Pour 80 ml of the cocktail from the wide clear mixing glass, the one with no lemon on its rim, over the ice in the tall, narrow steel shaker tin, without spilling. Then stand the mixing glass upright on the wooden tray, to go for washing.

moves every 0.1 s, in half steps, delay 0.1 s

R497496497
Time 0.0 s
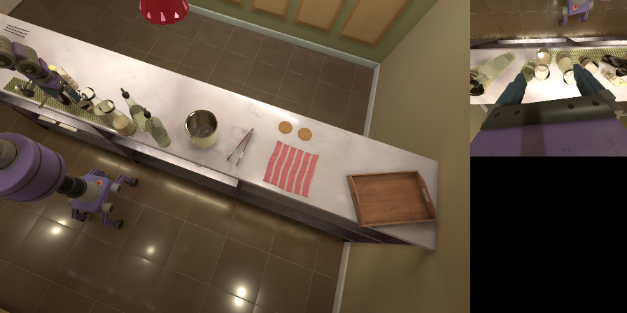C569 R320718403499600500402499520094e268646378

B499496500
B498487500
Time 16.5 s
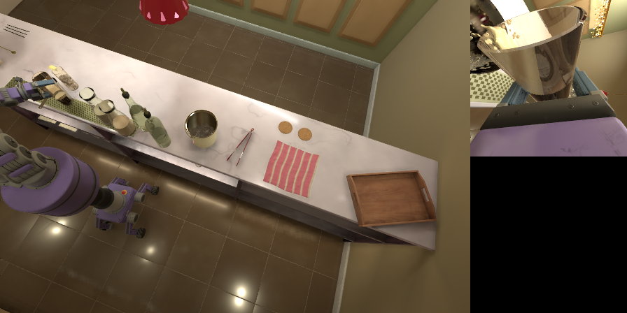C569 R253776460579529554528405510081e199703402

hold
R501498496503500503500
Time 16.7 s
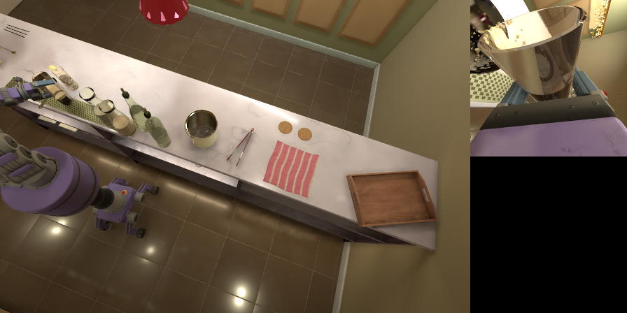C569 R253776460579529554528405510081e199703402

R500502492510502506500
R501506487517506512500
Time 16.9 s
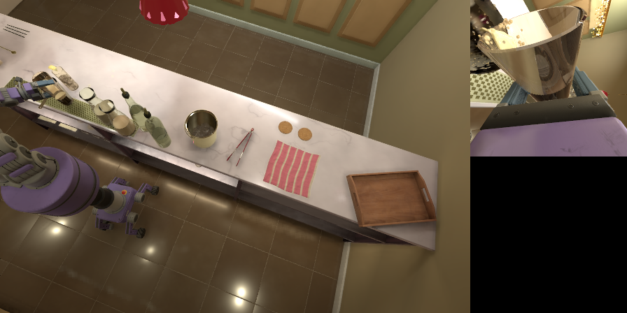C569 R253776460579530554529405509081e199703402

R499510488523510517500e492512502
R500506485527510518500e494510500
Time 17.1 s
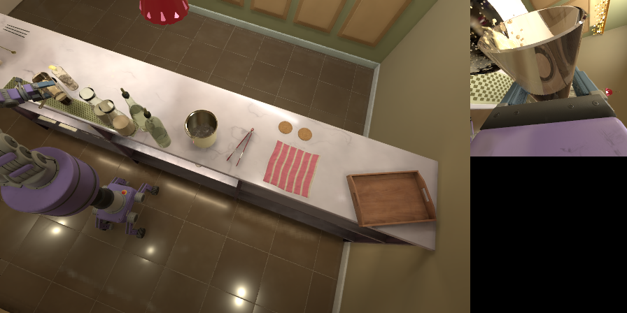C569 R253778459579529554535406500081e197705401

R502498483530510519500
R502488475530512519500
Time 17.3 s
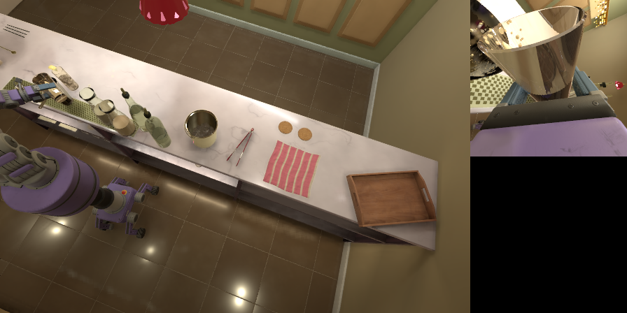C569 R253779457579529554541410488081e196705400

R504482468528514520500
R508486459527518518500
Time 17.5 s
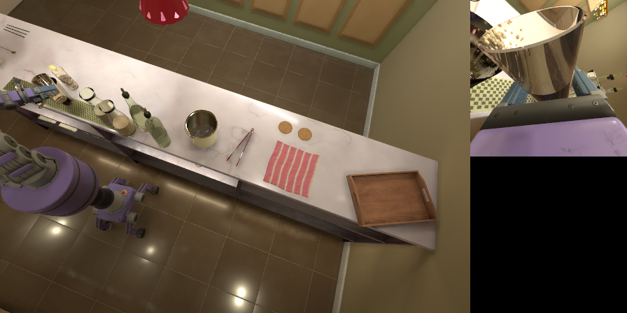C569 R253778455579529554547415477081e196704397

R509490452527520516500
R504492451527520516500
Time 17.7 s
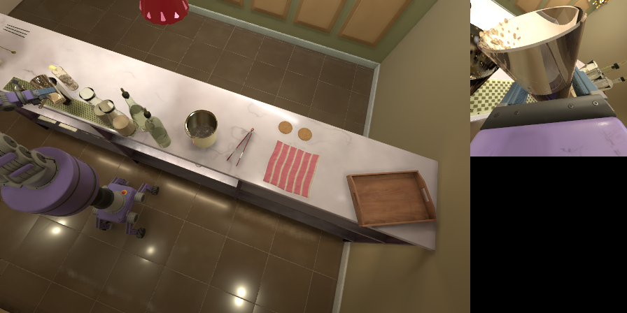C569 R254777450581529551551422465081e195703395

R502492452527520516500
R502498452526522514500
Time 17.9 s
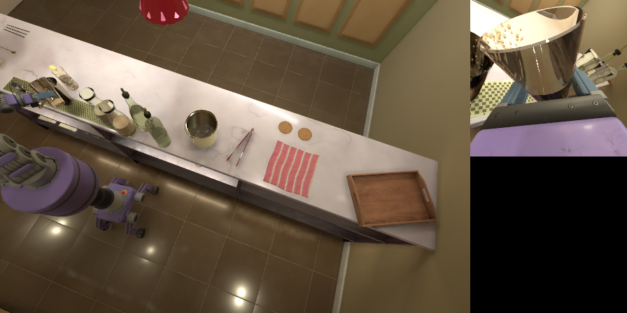C569 R254776445582530548553429453081e193703392

R502502452526524512500
R501508454526524512500
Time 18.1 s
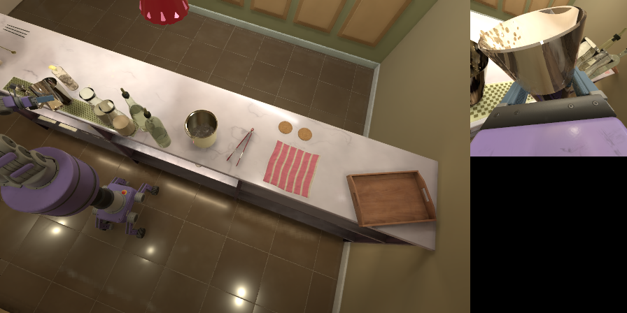C569 R255777440585529544552438442081e192703391

R501510454526522512500
R503510454528522512500
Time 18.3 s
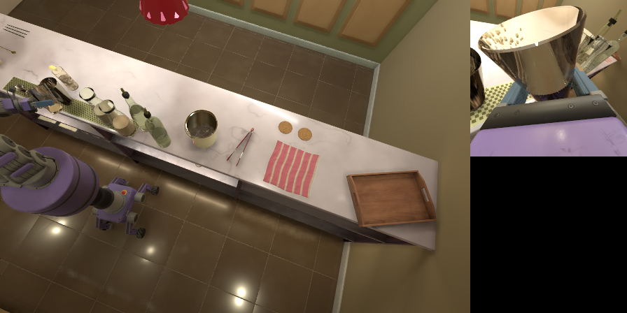C569 R254778436587529539549447431081e190704390

R503510456527522510500
R504508458527522510500
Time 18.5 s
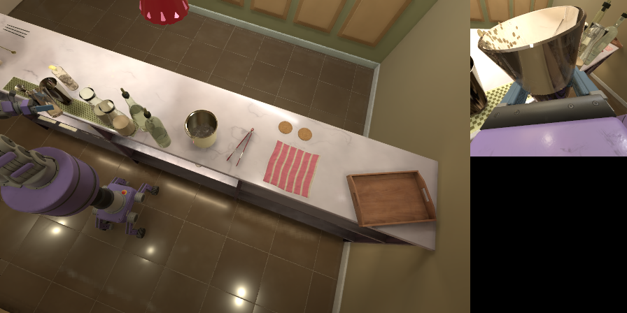C569 R254780431589529535545457422081e189706389

R506508457527522510500
R506508457529522509500
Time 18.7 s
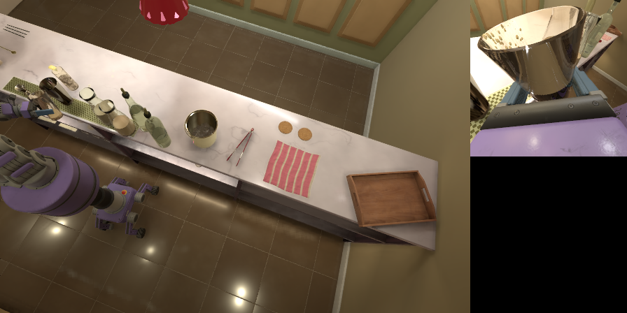C569 R255781427590529531540467414081e187707388

R506508459529520509500
R509506463529516509500
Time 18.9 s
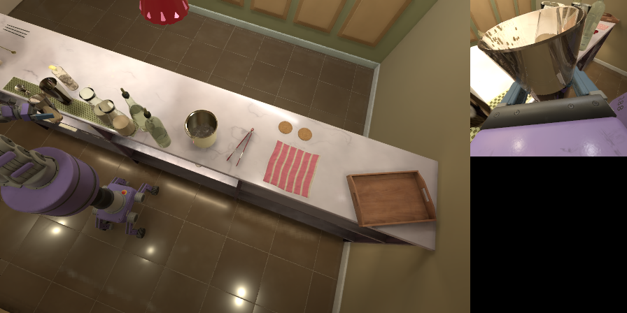C569 R255782423592529528535476410081e187708388

R510502467529514507500
R510500473522510507500
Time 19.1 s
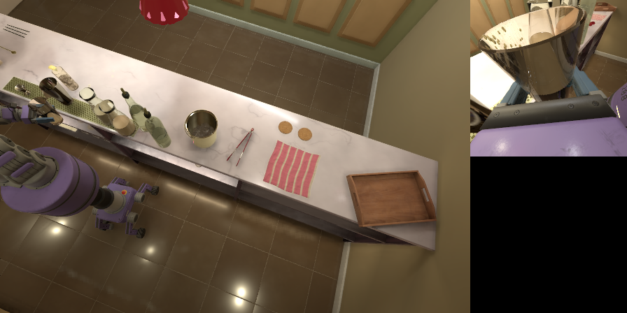C569 R256783419592529525529490405081e185710384

R506498484514506505500
R504498491
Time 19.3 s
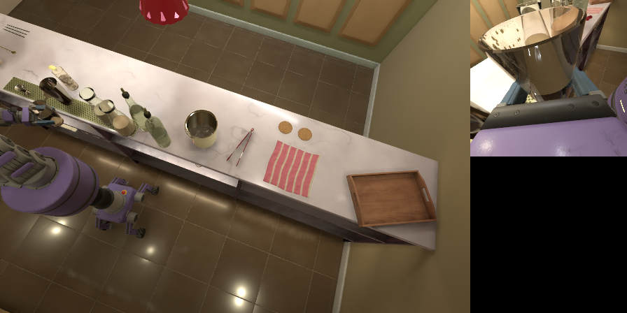C569 R257783416593529524526498403081e185710383

hold
R500496498502500500500
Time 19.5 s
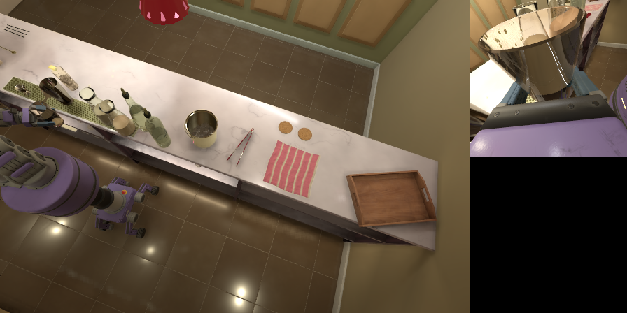C569 R257784416593529524525499403081e185710383

hold
R501496498
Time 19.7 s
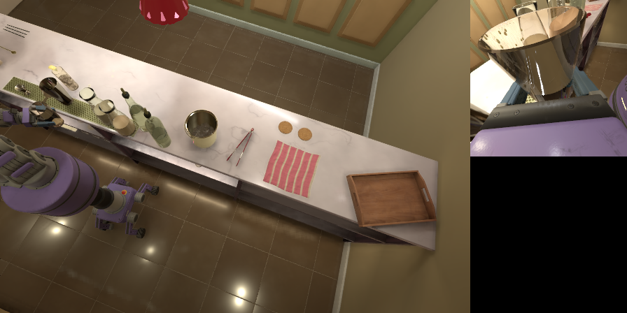C569 R257783416593529524525500403081e185710383

hold
hold
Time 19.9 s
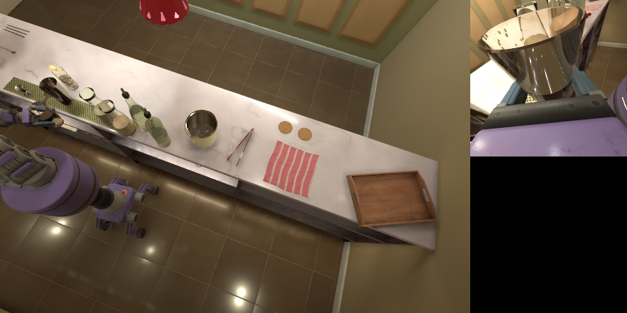C569 R257783416593529524525500403081e185710383

hold
hold
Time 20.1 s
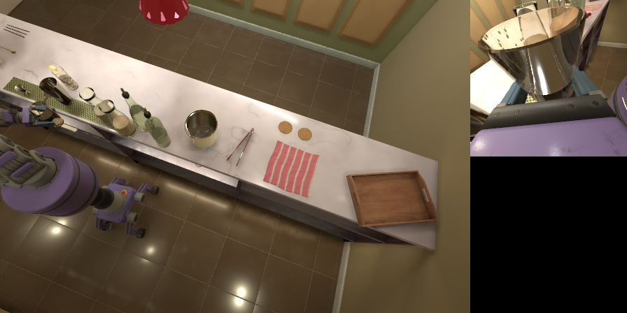C569 R257783416593529524525500403081e185710383

hold
hold
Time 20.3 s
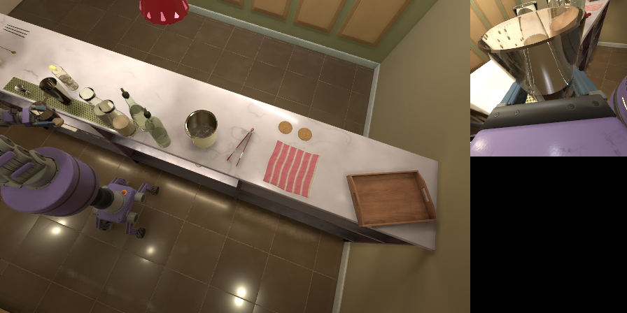C569 R257783416593529524525500403081e185710383

hold
B500498500
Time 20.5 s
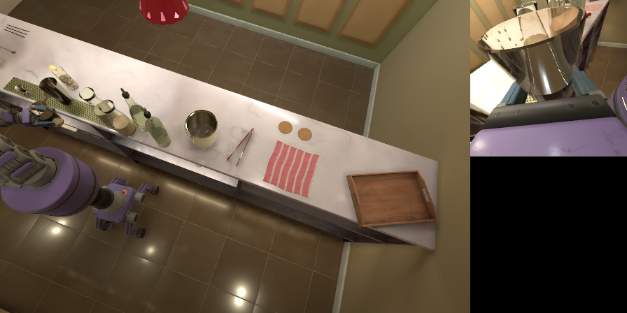C569 R257783416593529524525500403081e185710383

B499494500
B498491500
